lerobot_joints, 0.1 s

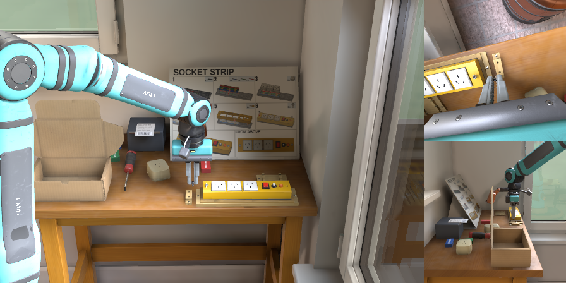R joints 5 3 119 0 58 -46, 623 -50 56, 0 0 -100, -66 75 0, 8. Base. Camera -410 -989 918, 68 57 -47, 64 -77 0
{"j1.pos": 5.2, "j2.pos": 2.5, "j3.pos": 119.3, "j4.pos": 0.3, "j5.pos": 57.8, "j6.pos": -46.3, "grip.pos": 7, "forward.pos": 0.0, "left.pos": 0.0, "turn_left.pos": 0.0}

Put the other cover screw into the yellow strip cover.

{"j1.pos": 9.3, "j2.pos": 5.1, "j3.pos": 112.9, "j4.pos": 0.2, "j5.pos": 61.7, "j6.pos": -50.4, "grip.pos": 0, "forward.pos": 0.0, "left.pos": 0.1, "turn_left.pos": 0.0}
